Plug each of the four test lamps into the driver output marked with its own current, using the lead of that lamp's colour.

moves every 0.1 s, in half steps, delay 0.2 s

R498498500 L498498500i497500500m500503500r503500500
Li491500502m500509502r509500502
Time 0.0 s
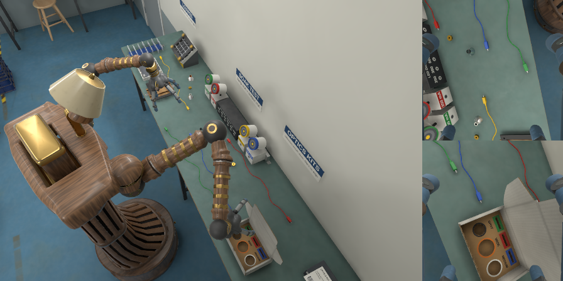C553 R520854397526583548580509441195t500390679i609500679m500609679r391500679e497758459 L424839593530594485442506419195t500610679i609500679m500391679r391500679e305807619

Li481500505m500519505r519500505
R499500498 Li481500505m500519505r519500505
Li481500504m500519504r519500504
Li481500503m500519503r519500503
Li481500502m500519502r519500502
Li481500501m500519501r519500501
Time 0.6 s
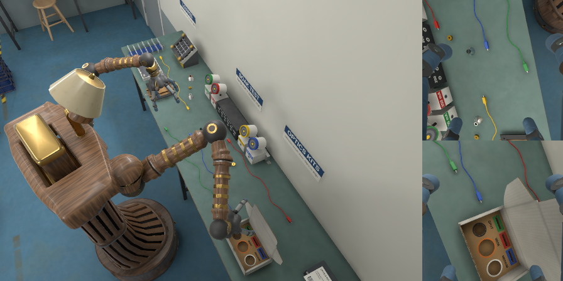C553 R520854397526583548580509441195t500390679i609500679m500609679r391500679e497758459 L424839593530594485442506419176t500610679i586500684m500414684r414500684e305807619

Li481500500m500519500r519500500
Li482500499m500519499r518500499
Li483500499m500519498r517500499
Li485500499m500519497r515500499
Li486500499m500519496r514500499
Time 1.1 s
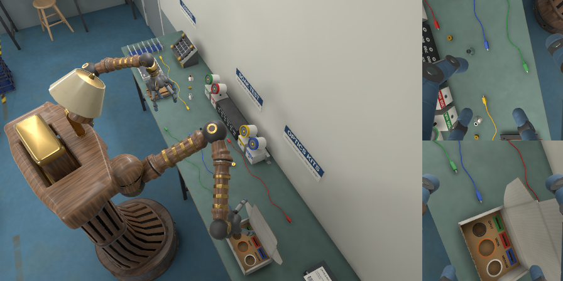C553 R520854397526583548580509441195t500390679i609500679m500609679r391500679e497758459 L424839593530594485442506419147t500610679i558500685m500443685r442500685e305807619

Li486500498m500518495r514500498
Li486500498m500518494r514500498
Li486500497m500517493r514500497
L497498497i487500497m500517492r513500497
Li487500496m500516491r513500496
